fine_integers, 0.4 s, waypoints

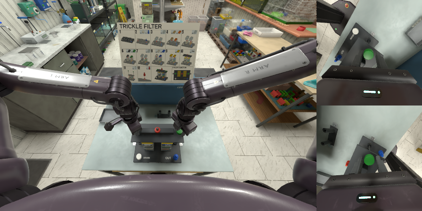R 361 -111 215, 0 0 -100, -83 -55 0, 40. L 365 121 215, 0 1 -100, 84 55 0, 40. Base. Head 0 52. Camera 132 0 724, 61 0 -79, 0 -100 0
36127,-11116,21501,-27660,14854,27,3966,36502,12061,21532,-14896,-27617,-60,3955,0,0,0,-3,9093

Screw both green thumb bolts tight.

36068,-11097,21545,-27667,14854,40,0,36413,11986,21572,-14891,-27614,-51,0,-4,8,-1,-22,9092
